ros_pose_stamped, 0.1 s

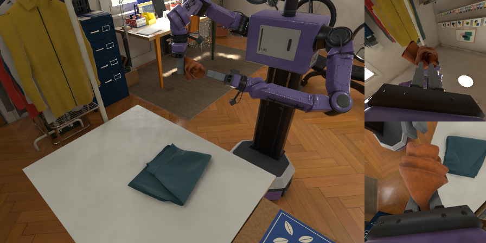R 608 -214 1152, 0 0 -100, 86 50 0, 22. L 549 -103 1137, 48 -84 27, 67 54 50, 13. Base. Camera 1280 418 1567, -57 -55 -60, -66 75 -5
right_pose: {position: {x: 0.6077, y: -0.2139, z: 1.1515}, orientation: {x: -0.499, y: -0.867, z: 0.002, w: 0.000}}
right_gripper: {position: 0.0216}
left_pose: {position: {x: 0.5486, y: -0.1031, z: 1.1368}, orientation: {x: 0.433, y: 0.423, z: -0.199, w: 0.770}}
left_gripper: {position: 0.0129}
base: {forward: 0.0000, left: 0.0000, turn_left: 0.000}

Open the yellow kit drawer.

right_pose: {position: {x: 0.6079, y: -0.2140, z: 1.1473}, orientation: {x: -0.500, y: -0.866, z: 0.002, w: 0.000}}
right_gripper: {position: 0.0190}
left_pose: {position: {x: 0.5488, y: -0.1031, z: 1.1326}, orientation: {x: 0.433, y: 0.423, z: -0.199, w: 0.770}}
base: {forward: -0.0001, left: 0.0000, turn_left: 0.000}
